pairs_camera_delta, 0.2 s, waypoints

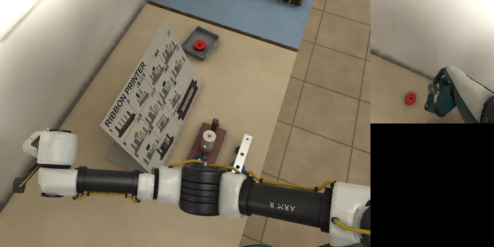R -366 102 828, -4 48 88, -83 -51 24, 14, tips 17 28 106, 17 69 107, 6 45 64, -10 42 57, -22 41 52. Base. Camera 977, 5 -48 -88

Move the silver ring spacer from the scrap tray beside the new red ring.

position x=+0 y=+1 z=+1 rotation rx=+0.1 ry=+0.0 rz=+0.0 grip=-14 thumb thumb_x=+0 thumb_y=+3 thumb_z=-1 index index_x=+1 index_y=-3 index_z=-1 middle middle_x=+0 middle_y=+0 middle_z=+0 ring ring_x=+0 ring_y=+0 ring_z=+0 little little_x=+0 little_y=+0 little_z=+0 | base forward=+0 left=+0 turn_left=+0.0
